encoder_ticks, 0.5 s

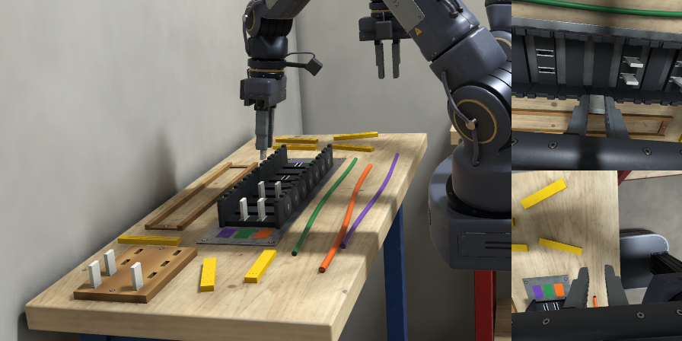R joints 10 -8 -8 117 -22 66 -99, 297 -361 172, 0 -1 -100, -100 2 0, 20. L joints -31 42 0 90 -27 58 46, 476 2 106, 11 5 -99, 1 100 5, 19. Torso joints 504. Base. Camera 42 1360 421, 31 -92 -25, -95 -30 -8
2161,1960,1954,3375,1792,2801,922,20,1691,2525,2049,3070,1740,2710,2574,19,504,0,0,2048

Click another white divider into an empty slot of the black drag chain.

2161,1960,1955,3375,1793,2801,922,20,1603,2652,2048,2991,1742,2693,2673,0,504,0,0,2048
